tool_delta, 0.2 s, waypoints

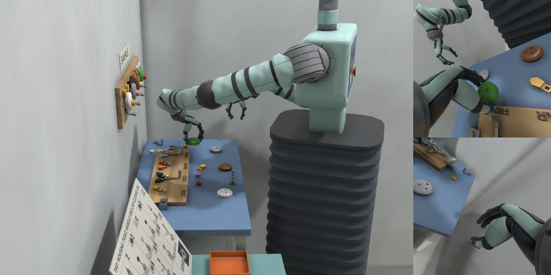R 122 704 2017, 0 100 0, -95 0 33, 31, tips 12 17 104, 20 61 105, 5 61 105. L -58 719 1788, 0 100 -1, -79 -1 -61, 45, tips 13 -10 105, 20 -68 106, 6 -68 105. Base. Camera 1639, 0 37 93, 100 1 0

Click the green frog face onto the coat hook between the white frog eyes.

R500500500t500499500i500500500m500500500 L478525501500499459485t502479496i499511498m500509498 B500500500
